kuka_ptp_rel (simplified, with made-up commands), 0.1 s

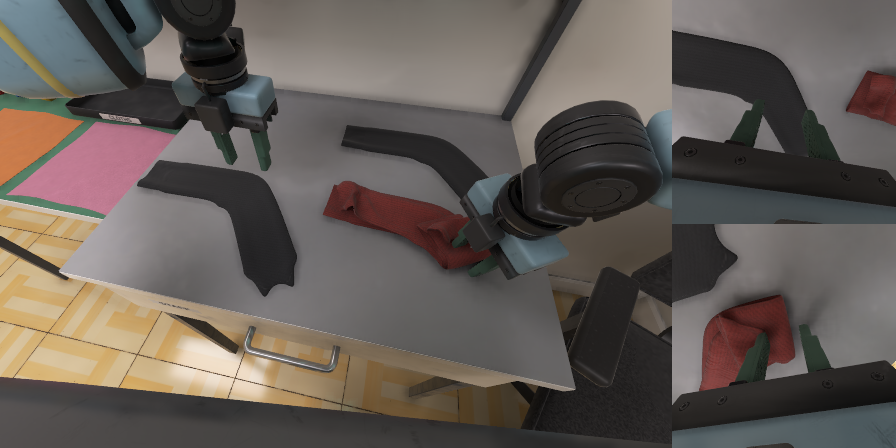R joints 145 46 -112 128 89 -71 147, 444 -175 143, 12 5 -99, -91 -39 -13, 37. L joints 133 36 -88 96 97 -96 52, 548 171 213, -1 0 -100, -16 -99 0, 47. Torso joints 257. Base. Head 5 55. Camera 231 6 505, 57 5 -82, 8 -100 0

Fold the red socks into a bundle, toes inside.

R: PTP_REL {A1 -0.16, A2 -0.05, A3 -0.06, A4 -0.10, A5 -0.17, A6 0.09, A7 -0.01}
